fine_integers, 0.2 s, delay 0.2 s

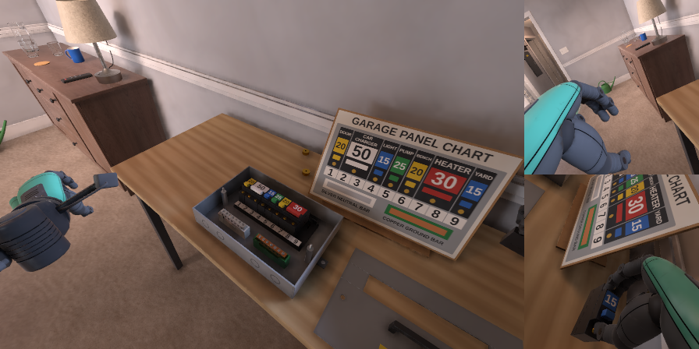R 360 -622 134, 1 0 -100, 81 58 1, 38, tips 15 19 124, 24 72 125, 7 72 125, -10 43 56, -22 42 51. L 466 355 199, 52 17 -84, -57 -66 -49, 48, tips 15 -15 124, 24 -78 125, 6 -78 125, -10 -40 66, -21 -39 60. Base. Camera 120 -11 554, 74 -4 -67, -6 -100 0
35999,-62154,13393,14293,27864,49,3813,1512,1880,12429,2411,7182,12528,671,7205,12524,-1000,4270,5580,-2194,4212,5068,46554,35486,19854,-24943,10385,-6068,4819,1532,-1472,12421,2358,-7797,12498,602,-7784,12485,-966,-4007,6598,-2145,-3883,5977,0,0,0

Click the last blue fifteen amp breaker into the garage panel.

36116,-61798,13678,14277,27835,-72,2313,1791,4758,11622,2255,5625,12130,598,5799,12083,-1047,4218,5651,-2156,4214,5054,46681,35868,19631,-24988,10388,-6071,4799,1526,-1500,12419,2358,-7732,12510,603,-7762,12498,-971,-4010,6579,-2109,-3894,5920,2484,6288,-1222
